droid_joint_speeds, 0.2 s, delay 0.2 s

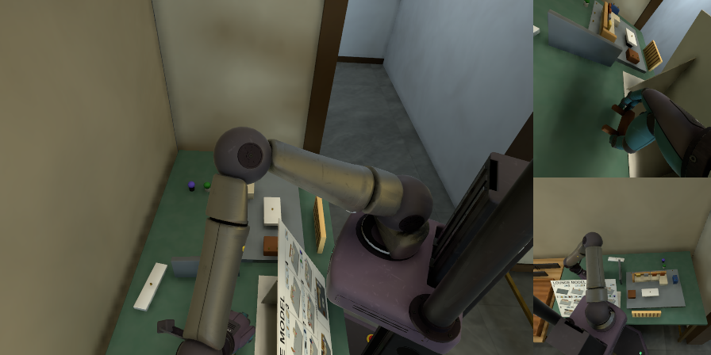R joints -31 68 42 93 125 -81 8, 303 299 64, 0 1 -100, 2 -100 -1, 53, tips 15 14 124, 24 81 125, 6 81 125, -10 41 57, -22 41 51. Torso joints 795. Base. Camera 112 560 889, 31 -67 -68, -89 -45 4

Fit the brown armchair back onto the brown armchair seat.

[0.54, -0.17, -0.07, 0.00, 0.18, -0.01, -0.09, 0.61, 0.000, -0.005, 0.005, -0.002, 0.005, 0.000, 0.000, 0.000, 0.000, 0.000, 0.000, 0.000, 0.000, 0.000, 0.000, 0.000, 0.000, 0.000, 0.00]
